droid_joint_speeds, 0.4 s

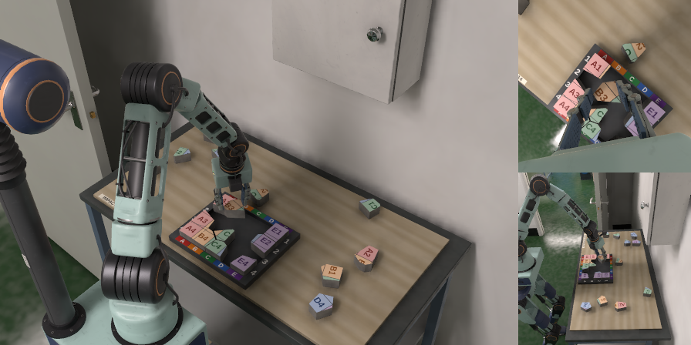R joints -30 32 -17 117 45 26 -77, 491 179 930, 17 22 -96, 81 -59 1, 53. Torso joints 408. Base. Camera -397 -698 2094, 57 50 -65, 64 -77 -3

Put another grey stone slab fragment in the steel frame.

[0.10, -0.14, 0.22, 0.27, -0.01, -0.10, -0.40, 0.66, 0.000, 0.000, 0.000, 0.000]
